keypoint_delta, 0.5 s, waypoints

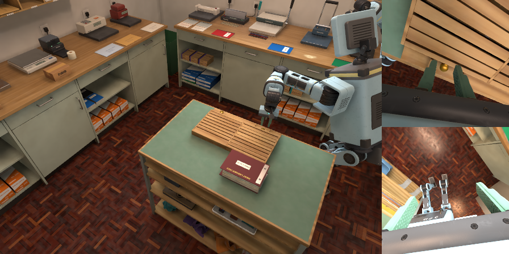R 1069 731 1653, 0 100 0, 90 0 44, 110. L 464 1063 1143, 0 100 -1, -94 0 33, 32. Base. Camera 1166, 0 69 72, 100 0 0

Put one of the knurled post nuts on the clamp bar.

R500500500 L509543540500499501500499503 B500500500
